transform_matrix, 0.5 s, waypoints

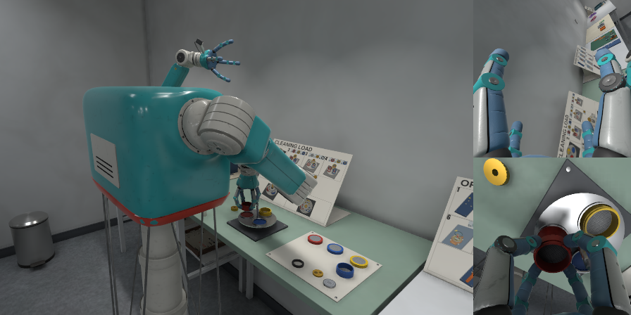R 370 10 78, -1 2 -100, -24 -97 -2, 42, tips 0 -27 123, 28 0 123, 0 29 123, -28 0 123. L 432 189 614, 37 -93 -7, -93 -37 5, 126, tips 0 73 123, 73 0 123, 0 -73 123, -73 0 123. Base. Camera -322 -720 532, 64 73 -26, 75 -66 0
right matrix: 0.972 -0.236 -0.005 0.370 -0.236 -0.972 0.019 0.010 -0.010 -0.017 -1.000 0.078; gripper: 0.042; thumb: 0.000 -0.027 0.123; index: 0.028 0.000 0.123; middle: 0.000 0.029 0.123; ring: -0.028 0.000 0.123
left matrix: 0.073 -0.927 0.368 0.432 -0.046 -0.371 -0.927 0.189 0.996 0.051 -0.070 0.614; gripper: 0.126; thumb: 0.000 0.073 0.123; index: 0.073 0.000 0.123; middle: 0.000 -0.073 0.123; ring: -0.073 0.000 0.123
base: 0.000 0.000 0.000

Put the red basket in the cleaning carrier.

right matrix: 0.972 -0.237 -0.005 0.371 -0.236 -0.971 0.018 0.011 -0.009 -0.017 -1.000 0.053; gripper: 0.027; thumb: 0.000 -0.016 0.119; index: 0.014 0.000 0.118; middle: 0.000 0.013 0.118; ring: -0.014 0.000 0.118
left matrix: 0.073 -0.927 0.368 0.432 -0.046 -0.371 -0.927 0.189 0.996 0.050 -0.070 0.614
